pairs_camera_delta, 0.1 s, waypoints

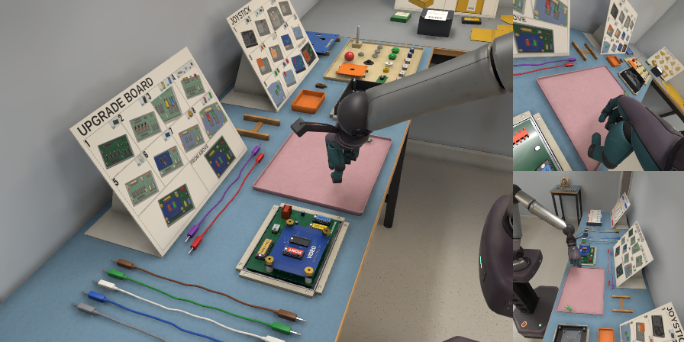R 167 9 1066, 3 83 56, -2 -56 83, 11, tips 18 28 107, 17 65 108, 6 44 74, -10 40 66, -22 39 59. Base. Camera 693, -3 -82 -57

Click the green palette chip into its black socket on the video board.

position x=+40 y=-46 z=+65 rotation rx=+0.5 ry=-4.2 rz=-2.7 grip=-1 thumb thumb_x=+0 thumb_y=+1 thumb_z=+0 index index_x=+0 index_y=+0 index_z=+0 middle middle_x=+0 middle_y=+0 middle_z=-1 ring ring_x=+0 ring_y=+0 ring_z=+1 little little_x=+1 little_y=+0 little_z=-1 | base forward=+0 left=+0 turn_left=+0.0
